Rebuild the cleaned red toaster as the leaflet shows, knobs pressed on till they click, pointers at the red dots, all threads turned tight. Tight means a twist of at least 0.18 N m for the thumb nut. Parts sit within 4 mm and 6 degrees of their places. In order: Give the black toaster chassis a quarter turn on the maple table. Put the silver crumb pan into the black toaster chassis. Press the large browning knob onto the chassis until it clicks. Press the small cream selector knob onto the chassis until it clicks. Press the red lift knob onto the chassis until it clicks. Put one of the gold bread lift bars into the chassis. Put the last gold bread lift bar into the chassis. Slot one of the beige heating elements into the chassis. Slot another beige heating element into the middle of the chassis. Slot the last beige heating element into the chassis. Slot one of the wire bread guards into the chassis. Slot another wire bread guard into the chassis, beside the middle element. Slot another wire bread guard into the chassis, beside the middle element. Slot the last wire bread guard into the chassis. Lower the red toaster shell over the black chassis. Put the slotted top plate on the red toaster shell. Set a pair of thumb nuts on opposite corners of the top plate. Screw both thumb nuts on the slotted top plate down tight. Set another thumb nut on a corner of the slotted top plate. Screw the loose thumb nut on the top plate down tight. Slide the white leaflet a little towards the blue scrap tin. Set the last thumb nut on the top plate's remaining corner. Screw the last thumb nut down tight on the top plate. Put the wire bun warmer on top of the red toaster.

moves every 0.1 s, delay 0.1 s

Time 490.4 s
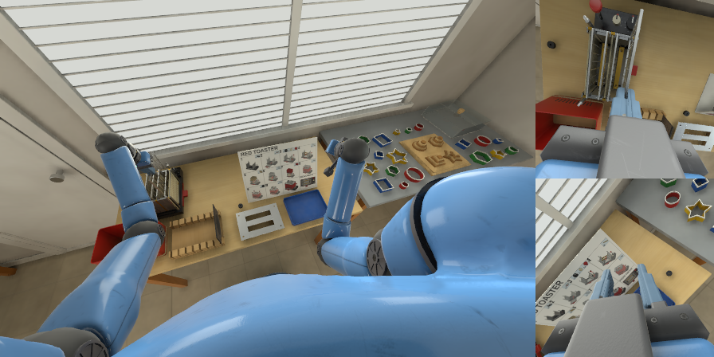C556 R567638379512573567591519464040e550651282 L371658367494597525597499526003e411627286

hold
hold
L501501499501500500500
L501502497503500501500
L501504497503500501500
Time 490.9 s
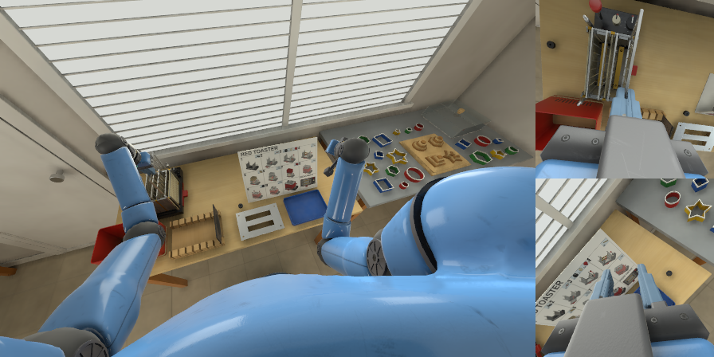C556 R567638379512573567591519464040e550651282 L372659366493596527597499526003e412629285

L501506497502500501500
L500506498
L500506498
L500505500499500499500
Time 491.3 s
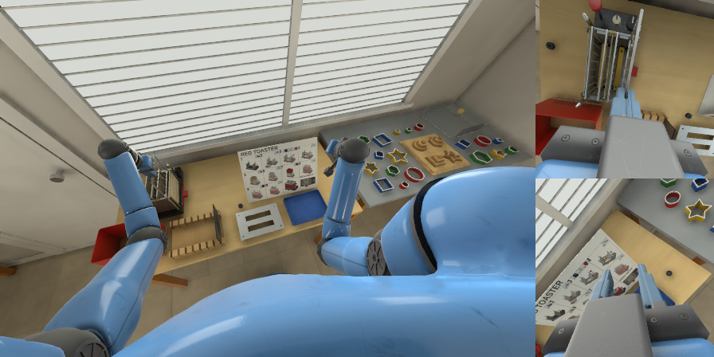C556 R567638379512573567591519464040e550651282 L372662366493596528597500526003e413631283

L500503502497500499500
L499501504497500499500
L499501503497500499500
L499500502
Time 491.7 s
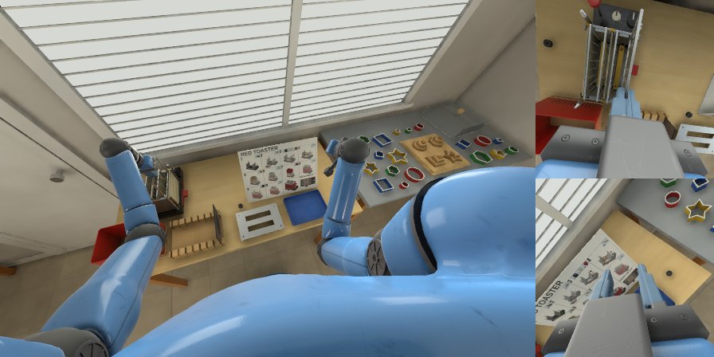C556 R567638379512573567591519464040e550651282 L371663367495597523597499526003e412628286

hold
hold
hold
L501511500
L501523500
